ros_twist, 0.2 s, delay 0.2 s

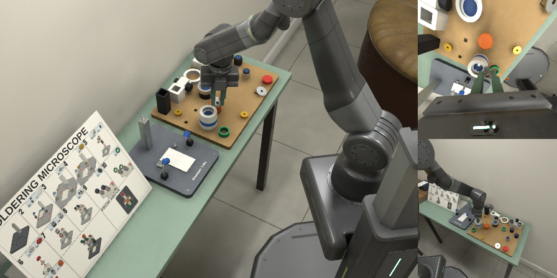R 391 346 110, -9 6 -99, -7 -100 -5, 17. Base. Camera -688 505 1236, 63 -8 -77, -13 -99 -1

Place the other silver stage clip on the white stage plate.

twist: {linear: {x: -0.049, y: 0.082, z: 0.002}, angular: {x: -0.03, y: -0.19, z: 1.47}}
gripper: {position: 0.007}
cmd_vel: {linear: {x: 0.000, y: 0.000}, angular: {z: 0.00}}
